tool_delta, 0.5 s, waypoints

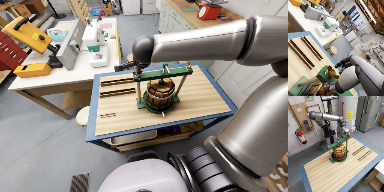R -28 322 352, 0 100 4, -18 -4 98, 33, tips 13 8 104, 12 70 105, 6 36 62, -8 33 55. Base. Head -10 56. Camera 1488, 0 83 56, 100 0 0

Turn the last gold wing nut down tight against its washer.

R491491493500500500501t500500500i500500500m500500500r500501499 B500500500 E500500
